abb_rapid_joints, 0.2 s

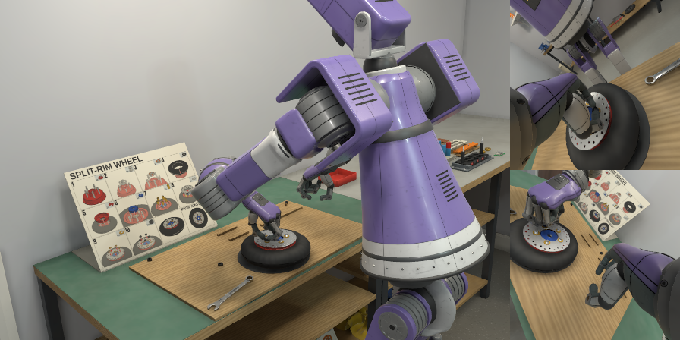R joints 68 70 -90 130 30 -46 50, 355 -177 122, 0 0 -100, 87 50 0, 12, tips 18 27 106, 17 66 108, 6 43 74, -10 40 66. L joints 63 21 -69 77 91 -96 -119, 355 34 68, 0 -14 -99, 97 22 -3, 3, tips 19 -34 106, 18 -59 107, 7 -45 63, -10 -43 56. Torso joints 516. Base. Camera -591 967 709, 69 -65 -31, -70 -71 -5
T_ROB_R: MoveAbsJ [67.6,70.0,-89.6,130.3,29.9,-46.0,50.2], vmax, fine, tool0;
T_ROB_R: g_MoveTo 12.5;
T_ROB_R: Set_thumb [17.9,27.3,106.5];
T_ROB_R: Set_index [17.3,66.5,107.8];
T_ROB_R: Set_middle [6.0,43.2,73.7];
T_ROB_R: Set_ring [-9.7,40.0,65.5];
T_ROB_L: MoveAbsJ [62.7,20.6,-69.5,76.6,90.7,-96.3,-118.6], vmax, fine, tool0;
T_ROB_L: g_MoveTo 3.1;
T_ROB_L: Set_thumb [18.8,-33.6,106.4];
T_ROB_L: Set_index [18.4,-58.5,107.2];
T_ROB_L: Set_middle [6.7,-44.8,63.0];
T_ROB_L: Set_ring [-9.8,-42.8,55.8];
Set_torso [516.1];
Set_base [0.0,0.0,0.0];

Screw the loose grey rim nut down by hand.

T_ROB_R: MoveAbsJ [67.7,70.1,-89.5,130.4,29.8,-46.0,50.3], vmax, fine, tool0;
T_ROB_R: Set_index [17.7,66.8,107.5];
T_ROB_R: Set_middle [6.0,43.4,73.8];
T_ROB_R: Set_ring [-9.7,40.1,65.3];
T_ROB_L: MoveAbsJ [57.3,26.7,-63.8,82.1,93.0,-84.9,-99.2], vmax, fine, tool0;
T_ROB_L: g_MoveTo 6.2;
T_ROB_L: Set_thumb [18.8,-30.6,106.4];
T_ROB_L: Set_index [18.6,-60.0,106.9];
T_ROB_L: Set_middle [6.7,-44.8,62.9];
T_ROB_L: Set_ring [-9.8,-42.8,55.7];
Set_base [0.0,0.1,0.0];
